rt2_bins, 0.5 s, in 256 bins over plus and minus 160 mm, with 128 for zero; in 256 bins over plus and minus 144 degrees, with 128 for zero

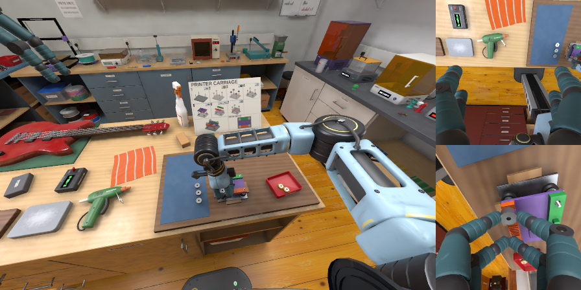R 383 -91 952, -7 -28 -96, 97 -25 0, 15, tips 18 -15 130, 19 16 131, -19 7 127, -19 -5 127. L 476 304 1351, 0 0 -100, 0 -100 0, 112, tips 19 66 131, 19 -66 131, -19 -66 131, -19 66 131. Base. Head -10 45. Camera 134 -13 1448, 69 -12 -71, -17 -98 0

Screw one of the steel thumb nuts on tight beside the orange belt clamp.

0 121 139 128 128 128 74 255 128 128 128 128 128 128 128 128 128 128 128 128 128 128 128 128 128 128 0 128 128 128 128 128 128 128 128 128 128 128 128 128 128 128 128 128
